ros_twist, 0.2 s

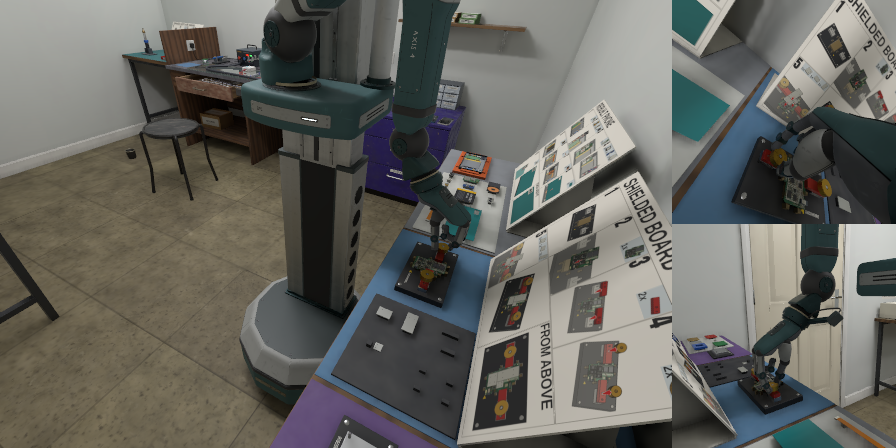R 144 436 47, 1 1 -100, 22 98 1, 2, tips 2 36 124, 27 60 125, 7 45 69. Base. Camera 742 462 483, -73 -35 -58, -46 89 4

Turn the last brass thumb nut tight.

twist: {linear: {x: 0.000, y: 0.000, z: 0.000}, angular: {x: 0.00, y: 0.00, z: 0.00}}
gripper: {position: 0.000}
thumb: {thumb_x: 0.017, thumb_y: -0.003, thumb_z: -0.003}
index: {index_x: -0.014, index_y: 0.001, index_z: 0.000}
middle: {middle_x: 0.000, middle_y: 0.000, middle_z: 0.000}
cmd_vel: {linear: {x: 0.000, y: 0.000}, angular: {z: 0.00}}
